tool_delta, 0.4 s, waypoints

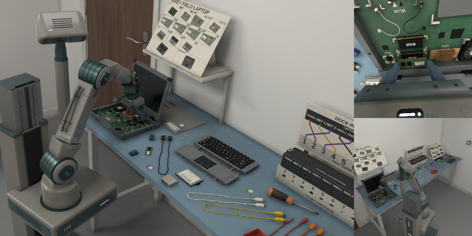R -113 968 1757, 23 95 20, -65 0 76, 67. Base. Camera 1013, 4 48 87, 100 -8 0

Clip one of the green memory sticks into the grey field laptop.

R502500503500500500491 B500500500
